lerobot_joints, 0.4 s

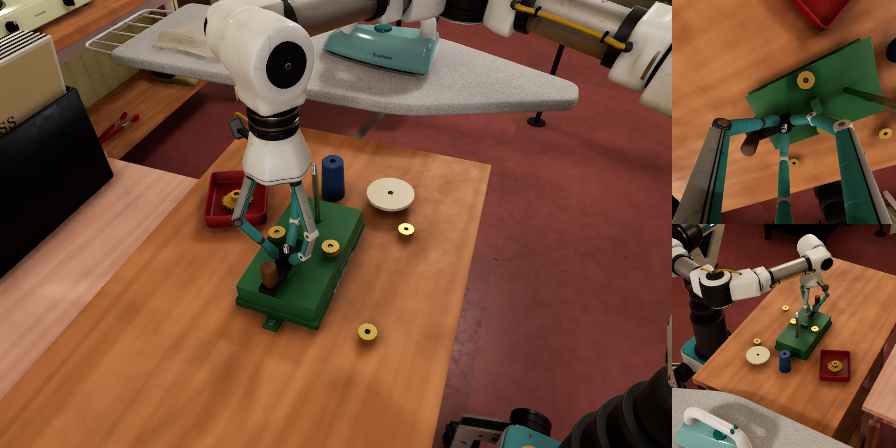R joints 105 20 -93 84 -82 87 23, 558 46 91, -1 5 -100, -76 -65 -3, 17, tips 0 -13 198, 12 9 198, -14 8 199. Torso joints 244. Camera 286 424 598, 32 -64 -70, -90 -44 -1
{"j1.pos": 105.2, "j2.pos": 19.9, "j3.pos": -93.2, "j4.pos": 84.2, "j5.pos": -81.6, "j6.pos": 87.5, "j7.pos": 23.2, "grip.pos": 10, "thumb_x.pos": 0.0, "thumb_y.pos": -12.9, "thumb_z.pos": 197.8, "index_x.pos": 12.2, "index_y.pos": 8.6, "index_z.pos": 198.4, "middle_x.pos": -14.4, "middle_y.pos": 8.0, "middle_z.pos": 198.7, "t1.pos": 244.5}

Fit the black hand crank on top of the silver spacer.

{"j1.pos": 105.6, "j2.pos": 19.9, "j3.pos": -92.9, "j4.pos": 84.0, "j5.pos": -81.2, "j6.pos": 87.9, "j7.pos": 22.6, "grip.pos": 12, "thumb_x.pos": 0.0, "thumb_y.pos": -15.7, "thumb_z.pos": 197.6, "index_x.pos": 14.7, "index_y.pos": 10.2, "index_z.pos": 198.3, "middle_x.pos": -17.0, "middle_y.pos": 9.2, "middle_z.pos": 198.8, "t1.pos": 244.5}
